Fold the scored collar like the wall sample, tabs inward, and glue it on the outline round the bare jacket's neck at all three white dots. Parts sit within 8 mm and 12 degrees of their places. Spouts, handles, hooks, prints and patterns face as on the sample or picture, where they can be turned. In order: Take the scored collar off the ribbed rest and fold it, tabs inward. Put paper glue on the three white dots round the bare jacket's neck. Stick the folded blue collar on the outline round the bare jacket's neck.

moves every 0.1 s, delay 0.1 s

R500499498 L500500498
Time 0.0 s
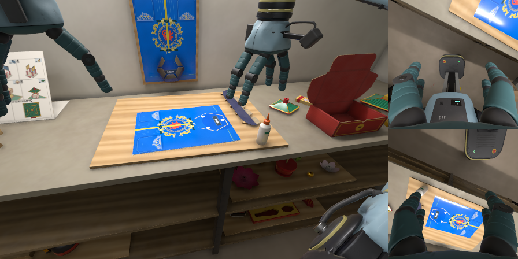C536 R535540345500600500417500444112t519434631i519566631m481566631r481434631e586509293 L447527314500600500583500556112t519566631i519434631m481434631r481566631e438509248 E466535

R500497498 L500498498
R500492498e499493501 L500493498e501494501
R500485499e499486501 L500486498e500486501
R499477499e499477501 L500477498e500478500
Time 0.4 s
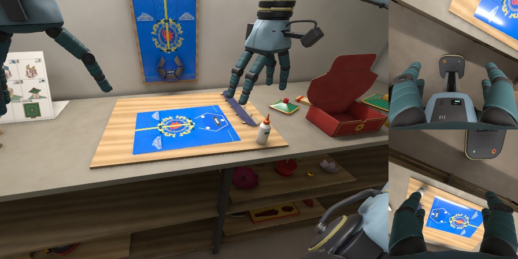C536 R535539345500600500417500444112t519434631i519566631m481566631r481434631e586510293 L447527314500600500583500556112t519566631i519434631m481434631r481566631e439510248 E466535

R499470498e498472501 L499470498e504476503
R499465498e497469500 L499465498e508473503
R500465498e498468500 L500465498e508471502
R500466498e498468500 L500466498e505470501
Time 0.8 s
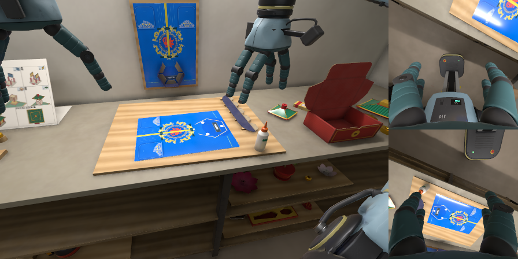C536 R535538345500600500417500444112t519434631i519566631m481566631r481434631e585510293 L447526314500600500583500556112t519566631i519434631m481434631r481566631e439510248 E466535

R500469498e499469500 L500469498e501471501
R500468499e499470501 L499469498e501471501
R500468499e499470501 L499469498e501471501
R500468499e499470501 L499468498e501471501
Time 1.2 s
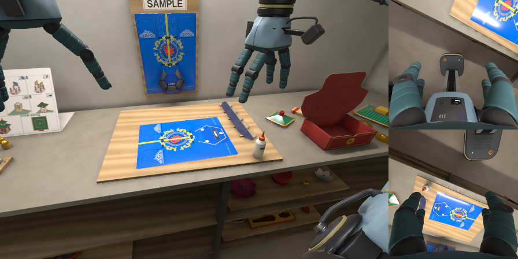C536 R535538345500600500417500444112t519434631i519566631m481566631r481434631e585510293 L447525314500600500583500556112t519566631i519434631m481434631r481566631e441510248 E466535

R500470498e500470500 L500469498e499471501
R500469498e499470500 L500469498e499471501
R499469498e499470501 L500470498e498471501
R499472498e500471501 L500473498e494471501
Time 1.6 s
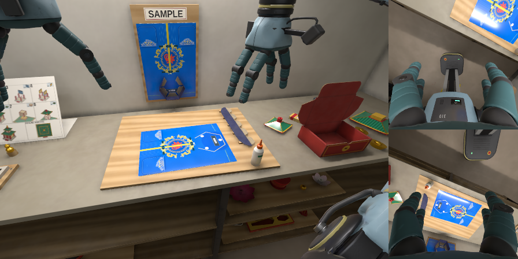C536 R535538345500600500417500444112t519434631i519566631m481566631r481434631e585510293 L447525314500600500583500556112t519566631i519434631m481434631r481566631e441510248 E466535

R499478498e502475501 L500479498e491473499
R500487498 L500487498e493482499
R500493498
hold
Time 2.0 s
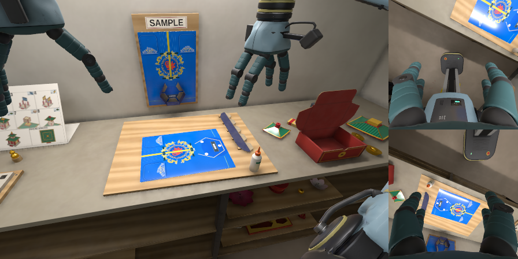C536 R535540345500600500417500444112t519434631i519566631m481566631r481434631e586510293 L447527314500600500583500556112t519566631i519434631m481434631r481566631e438509248 E466535

hold
hold
L499499497
B502497497
B505490490
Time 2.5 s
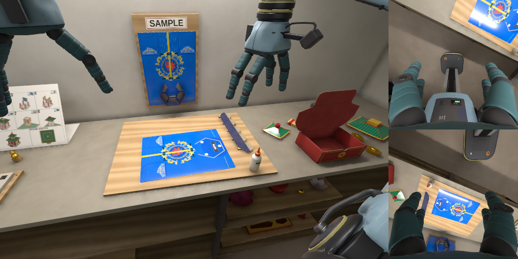C536 R535540345500600500417500444112t519434631i519566631m481566631r481434631e586509293 L447527314500600500583500556112t519566631i519434631m481434631r481566631e438509247 E466535

B510481480
B515472469
B519463460
B522455453
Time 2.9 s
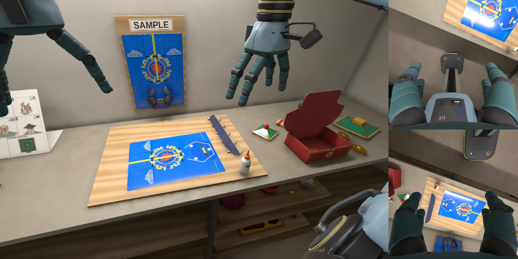C536 R535539346500600500417500444112t519434631i519566631m481566631r481434631e586509294 L447527315500600500583500556112t519566631i519434631m481434631r481566631e439509249 E466535

B525449447
B527444441
B529441437
B530438435
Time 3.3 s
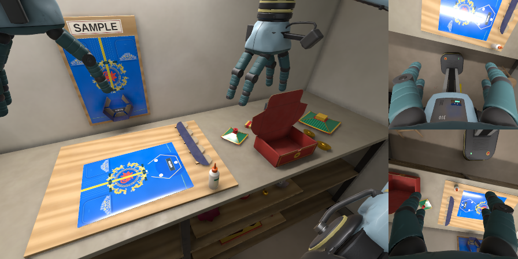C536 R535540345500600500417500444112t519434631i519566631m481566631r481434631e586509293 L447527314500600500583500556112t519566631i519434631m481434631r481566631e439509248 E466535

B530438434
B529438435
B528441438
B527445442
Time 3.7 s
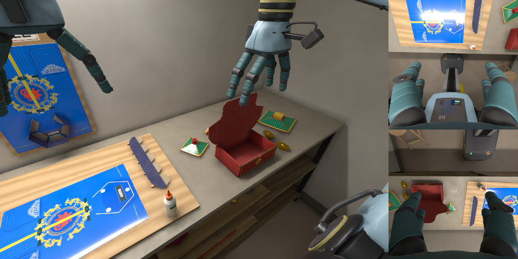C536 R535540345500600500417500444112t519434631i519566631m481566631r481434631e583509291 L447527314500600499583500556112t519566631i519434631m481434631r481566631e436509242 E466535

B524451448
B521457454
B518465463
B514473471
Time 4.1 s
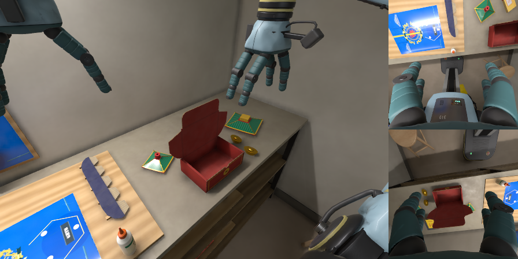C536 R535540345500600500417500444112t519434631i519566631m481566631r481434631e583509291 L447527314500600500583500556112t519566631i519434631m481434631r481566631e436508243 E466535

B510483481
B505492491
hold
hold
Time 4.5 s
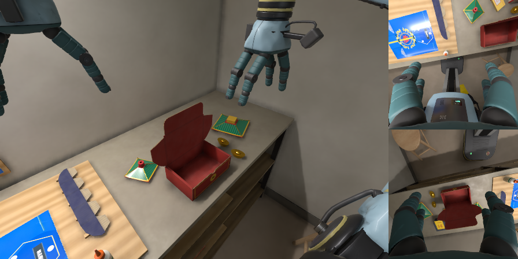C536 R534540344500600500417499444112t519434631i519566631m481566631r481434631e585509292 L446527314500600500583500556112t519566631i519434631m481434631r481566631e436508246 E466535

hold
hold
R502501502
hold
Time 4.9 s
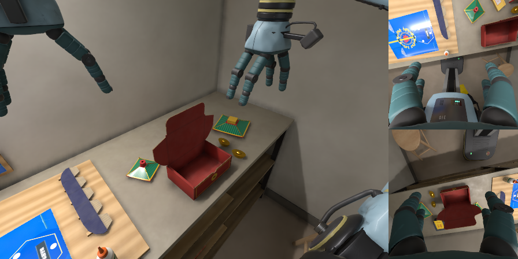C536 R535540345500600500417500444112t519434631i519566631m481566631r481434631e586509294 L447527314500600500583500556112t519566631i519434631m481434631r481566631e438509248 E466535

hold
hold
hold
hold
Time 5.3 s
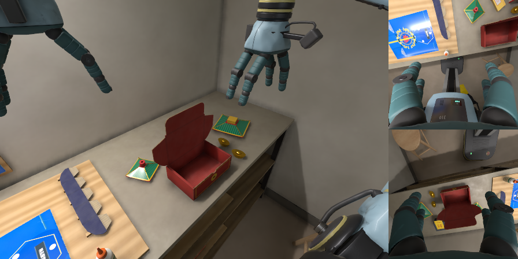C536 R535539345500600500417500444112t519434631i519566631m481566631r481434631e586509293 L447527314500600500583500556112t519566631i519434631m481434631r481566631e438509248 E466535

hold
E505502
E526509
E558520
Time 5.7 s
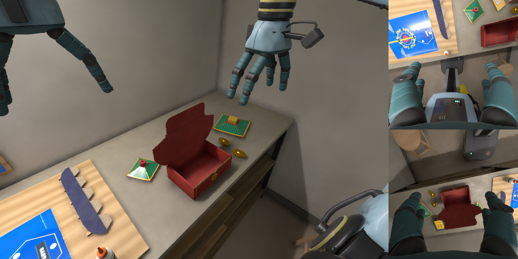C536 R538539344500600500416500446112t519434631i519566631m481566631r481434631e587509291 L449527315500600500584500554112t519566631i519434631m481434631r481566631e438509249 E467536

E590530
E608536
E606536
E584528
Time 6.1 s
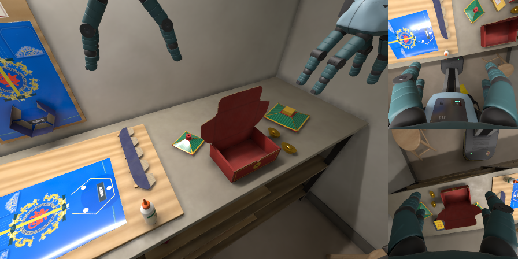C543 R574537326500600500403500477112t519434631i519566631m481566631r481434631e603507260 L480524328500600500597500523112t519566631i519434631m481434631r481566631e449506269 E487542

hold
hold
hold
hold
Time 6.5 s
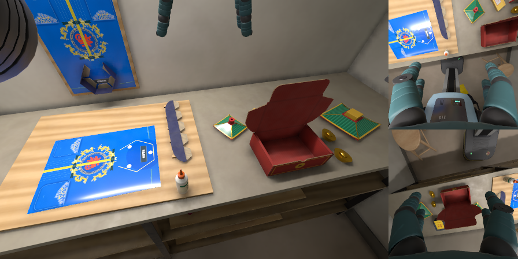C547 R594535308500600500400500500112t519434631i519566631m481566631r481434631e607505236 L503523331500600500600500500112t519566631i519434631m481434631r481566631e459505280 E500547

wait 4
R501500498500498500500
R505502496501494501500
R510505494502489503500e508509492
R515509491503482504500e511513488
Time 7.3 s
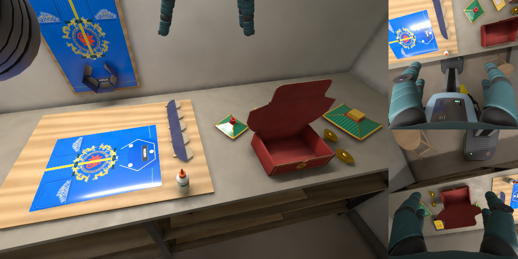C547 R595536307499600500400499497112t519434631i519566631m481566631r481434631e609507235 L504523331500600500600500500112t519566631i519434631m481434631r481566631e459505280 E500547

R519513489504476505500e514518485
R521518488506468506500e518525484
R520524489507461507500e521532484
R517530491509454507500e523538486
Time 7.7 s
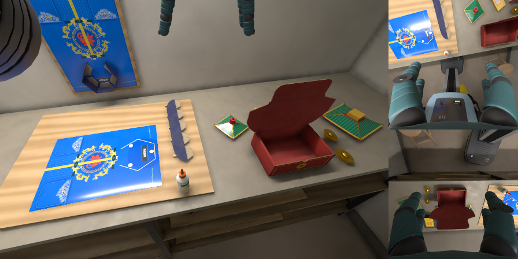C547 R600539304493600504403495475112t519434631i519566631m481566631r481434631e612511231 L504523331500600500600500500112t519566631i519434631m481434631r481566631e459505280 E500547

R510535494511447507500e523543489
R502539498514439507500e522547495
R491541504518432506500
R480542509521426505500e518552510
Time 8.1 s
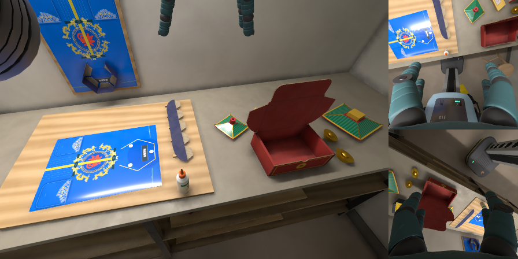C547 R605550302481598508432493427112t519434631i519566631m481566631r481434631e619525227 L504523331500600500600500500112t519566631i519434631m481434631r481566631e459505280 E500547

R472544514522422503500e515552520
R468547519522420500500e511547530
R464548521521418497500e508542537
R459546523520417495500e502537543
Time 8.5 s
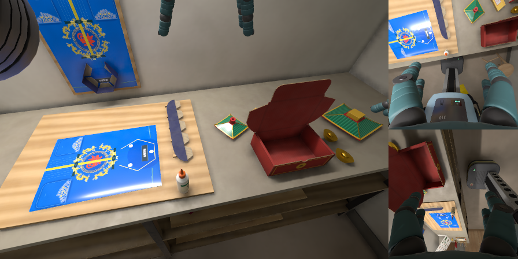C547 R598565307468594509509513401112t519434631i519566631m481566631r481434631e625541231 L504523331500600500600500500112t519566631i519434631m481434631r481566631e459505280 E500547

R455542522520417493500e498528547 Le501501501
R452536521519418491500e494519548 Le501502501
R453529518518420489500e492510547
R456522516516423488500e489501545 Le500501501
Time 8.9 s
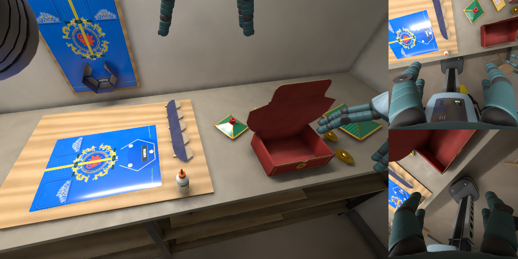C547 R583580315471596500588527462112t519434631i519566631m481566631r481434631e624552249 L504523331500600500600500500112t519566631i519434631m481434631r481566631e458505280 E500547

R461518513513429487500e488495541 Le501502501
R467513511511436487500e487491534
R473510508509444487500e487488530
R480507506507453489500e489488523
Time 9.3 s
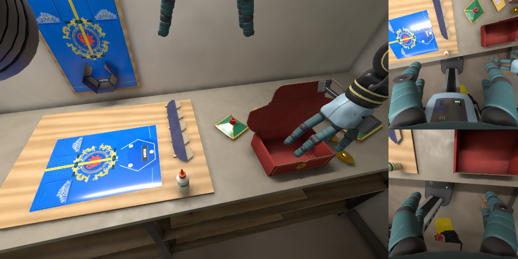C547 R572586319485599497594515532112t519434631i519566631m481566631r481434631e621551259 L504523331500600500600500500112t519566631i519434631m481434631r481566631e459505280 E500547

R485505504505463490500e491490518
R490503503503473493500e492492514
R493501501502484495500
R496500500
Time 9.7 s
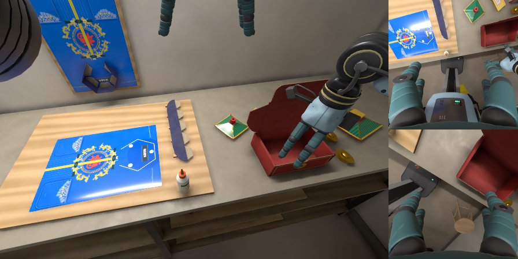C547 R567589321499600500568501573112t519434631i519566631m481566631r481434631e618547266 L504523331500600500600500500112t519566631i519434631m481434631r481566631e459505280 E500547

R498499499500497499500
hold
R500499499500500500500
hold
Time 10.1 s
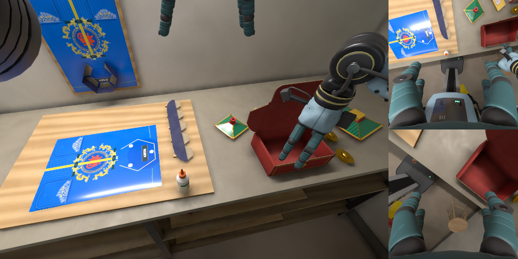C547 R566589321500600500565500576112t519434631i519566631m481566631r481434631e618547267 L504523331500600500600500500112t519566631i519434631m481434631r481566631e459505280 E500547

R499500499t500502500i500498500m500498500r500502500 Lt500498500i500502500m500502500r500497500
Rt500512500i500488500m500488500r500512500 L497507500t500488500i500512500m500512500r500488500
L495517502501499500500t500488500i500512500m500512500r500488500
Rt500511500i500489500m500489500r500511500 L492535506502498501500t500489500i500511500m500511500r500489500e472495504
Rt500511499i500490499m500490499r500510499 L488552510502497501500t500489500i500511500m500511500r500489500e465497506
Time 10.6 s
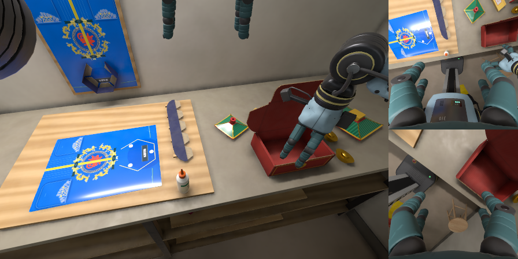C547 R566589321500600500565500576097t519444632i519557632m481557632r481443632e618547267 L504525331500600500600500500097t519556631i519443632m481443632r481557631e457504281 E500547

Rt500511500i500489500m500489500r500511500 L485566512503496502500t500489500i500511500m500511500r500489500
Rt500511500i500489500m500489500r500511500 L484575514504495502500t500489500i500511500m500511500r500489500
Rt500512500i500488500m500488500r500512500 L483579515505494503500t500499500i500502500m500501500r500498500
Rt500512500i500489500m500489500r500511500 L484581515506494503500t500491499i500514499m500514499r500486499
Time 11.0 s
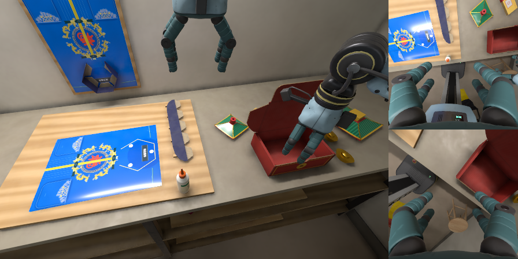C547 R566588321500600500565500576072t519457631i519545631m481545631r481455631e618547266 L500543335497600503600503504072t519543631i519455631m481455631r481545631e446504283 E500547

Rt500512500i500489500m500489500r500511500 L484581515506494503500t500497500i500504500m500504500r500496500e488513513
Rt500511500i500488500m500488500r500512500 L484581515506494503500m500503500
Rt500505500i500489500m500489500r500511500 L483581516506493503500t500501500m500499500
Rt500504500i500494500m500494500r500506500 L484581515506493503500i500499500
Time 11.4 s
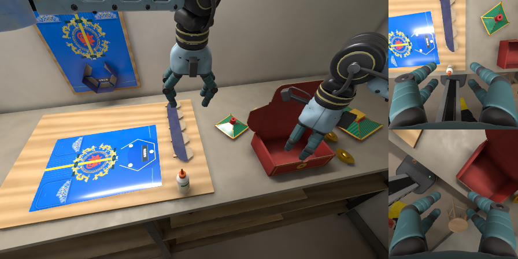C547 R566589321500600500565500576044t519472631i519532631m481532631r481468631e618547266 L495570341493599508599506511061t519538631i519462631m481462631r481538631e440508287 E500547

Ri500498499m500498499r500502499 L484581515505494503500e498532522
Rt500506499i500493498m500493498r500507498 L485582514505495502500e496541526
R499499499t500501500i500498500m500498500r500502500 L487581513504497501500e495547526
L489578511e496551524
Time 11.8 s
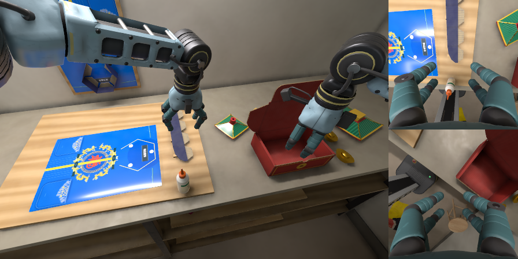C547 R566589321500600500565500576032t519477631i519525631m481525631r481475631e618547266 L490596346489599513598509519062t519539631i519461631m481461631r481539631e439517294 E500547

L492567508502499500500e500544518
L495552504e500537513
L497533501e500525508
L498517500
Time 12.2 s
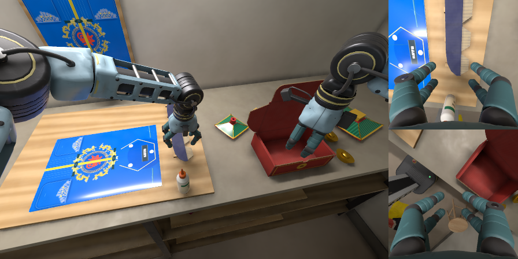C547 R566588321500600500565500576032t519476631i519524631m481524631r481476631e618547266 L488619349488598514597509521062t519539631i519461631m481461631r481539631e439531300 E500547

hold
hold
hold
hold
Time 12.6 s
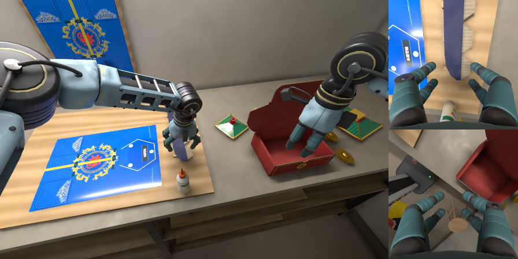C547 R566588321500600500565500576032t519476631i519524631m481524631r481476631e618547266 L487623350488598515597509521062t519539631i519461631m481461631r481539631e438534301 E500547

hold
L499499498
R498499498
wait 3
L499508499
